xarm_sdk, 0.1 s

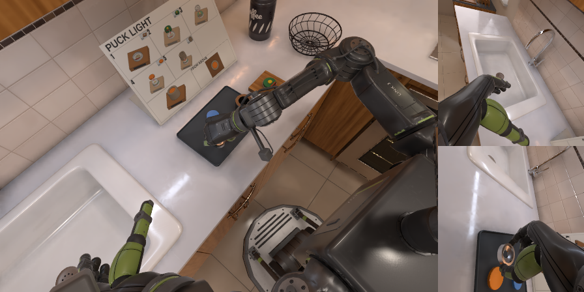R 461 93 66, 32 -13 -94, 39 92 0, 25, tips 15 18 124, 15 73 125, 6 44 66, -10 40 59, -21 41 53. L 304 377 350, 80 -19 -56, 0 -95 32, 96, tips 15 12 123, 21 -106 124, 4 -106 125, -13 -107 122, -28 -104 102. Base. Camera 183 267 684, 38 -24 -90, -62 -78 -5
right.set_servo_cartesian([460.8, 92.5, 66.1, 179.8, 20.1, 157.0])
right.set_gripper_position(222)
right.move_thumb(14.9, 18.0, 123.9)
right.move_index(15.2, 72.6, 125.1)
right.move_middle(6.5, 43.6, 66.2)
right.move_ring(-9.6, 40.3, 58.8)
right.move_little(-20.9, 40.5, 52.9)
left.set_servo_cartesian([304.4, 376.7, 350.0, 150.6, -49.6, 22.9])
left.set_gripper_position(850)
left.move_thumb(15.0, 12.0, 123.1)
left.move_index(21.1, -105.6, 124.2)
left.move_middle(3.9, -106.2, 125.3)
left.move_ring(-12.6, -106.9, 121.5)
left.move_little(-28.1, -104.4, 102.2)
base.move(0.0, 0.0, 0.0)

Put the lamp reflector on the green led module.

right.set_servo_cartesian([472.5, 47.5, 79.3, 179.9, 20.1, 160.0])
right.set_gripper_position(89)
right.move_thumb(14.9, 24.0, 123.9)
right.move_index(15.8, 67.6, 124.2)
right.move_middle(6.5, 44.6, 66.0)
right.move_ring(-10.6, 42.3, 58.8)
right.move_little(-20.6, 40.7, 52.6)
left.set_servo_cartesian([304.5, 375.5, 350.3, 150.8, -49.7, 22.8])
